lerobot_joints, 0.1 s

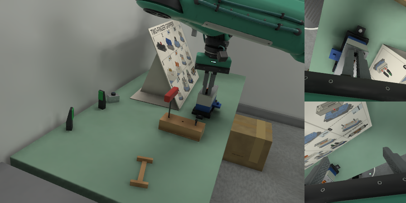R joints 95 27 -83 83 -86 100 -124, 658 -126 1029, -1 0 -100, 0 -100 0, 110. L joints 103 39 -111 126 91 -74 -152, 441 134 893, 0 0 -100, 84 54 -1, 7. Torso joints 580. Camera 27 927 1217, 58 -71 -41, -74 -67 12
{"right_j1.pos": 95.4, "right_j2.pos": 27.4, "right_j3.pos": -83.3, "right_j4.pos": 82.6, "right_j5.pos": -86.3, "right_j6.pos": 99.7, "right_j7.pos": -124.3, "right_grip.pos": 100, "left_j1.pos": 103.0, "left_j2.pos": 39.0, "left_j3.pos": -110.9, "left_j4.pos": 126.0, "left_j5.pos": 90.9, "left_j6.pos": -73.7, "left_j7.pos": -152.0, "left_grip.pos": 6, "t1.pos": 579.6}

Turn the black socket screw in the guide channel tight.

{"right_j1.pos": 95.4, "right_j2.pos": 27.4, "right_j3.pos": -83.2, "right_j4.pos": 82.5, "right_j5.pos": -86.3, "right_j6.pos": 99.7, "right_j7.pos": -124.3, "right_grip.pos": 100, "left_j1.pos": 103.7, "left_j2.pos": 38.9, "left_j3.pos": -111.6, "left_j4.pos": 126.0, "left_j5.pos": 91.3, "left_j6.pos": -73.2, "left_j7.pos": -164.4, "left_grip.pos": 0, "t1.pos": 579.3}
